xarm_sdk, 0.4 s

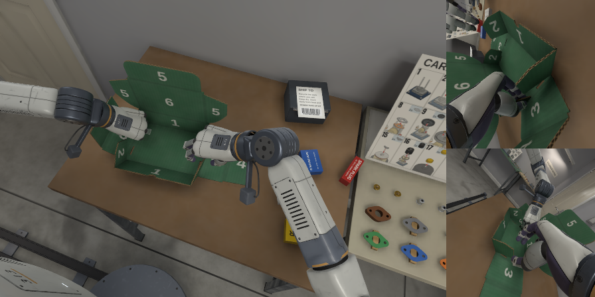R 470 -139 906, 15 27 -95, -11 96 26, 36, tips 15 21 125, 24 72 125, 6 72 125, -10 40 66, -21 39 60. L 524 97 826, 46 25 -85, -11 97 22, 0, tips 14 -38 124, 20 -51 125, 5 -50 124, -10 -43 56, -22 -42 51. Camera 189 -283 1513, 47 16 -87, 34 -94 1
right.set_servo_cartesian([470.1, -139.5, 905.9, 164.8, 9.9, -176.4])
right.set_gripper_position(315)
right.move_thumb(15.0, 21.3, 124.9)
right.move_index(23.7, 71.8, 125.4)
right.move_middle(6.4, 71.9, 125.2)
right.move_ring(-10.1, 40.3, 66.5)
right.move_little(-21.0, 39.0, 59.9)
left.set_servo_cartesian([524.2, 97.1, 825.8, 165.3, 28.1, 179.6])
left.set_gripper_position(0)
left.move_thumb(14.1, -37.9, 124.0)
left.move_index(20.0, -50.9, 125.3)
left.move_middle(5.1, -49.6, 124.0)
left.move_ring(-10.4, -42.7, 56.1)
left.move_little(-21.7, -41.7, 51.3)

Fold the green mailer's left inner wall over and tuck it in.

right.set_servo_cartesian([477.1, -131.9, 879.9, 164.9, 9.9, -176.4])
right.set_gripper_position(181)
right.move_thumb(15.1, 30.9, 124.9)
right.move_index(23.7, 64.5, 125.5)
right.move_middle(6.4, 64.7, 125.3)
right.move_ring(-10.2, 40.3, 66.6)
right.move_little(-21.4, 39.0, 60.2)
left.set_servo_cartesian([524.9, 98.9, 818.2, 164.9, 27.3, 179.5])
left.move_thumb(14.7, -65.8, 111.0)
left.move_index(19.9, -37.7, 118.9)
left.move_middle(5.2, -44.6, 122.0)
left.move_ring(-10.6, -43.0, 56.0)
left.move_little(-21.1, -41.2, 51.6)
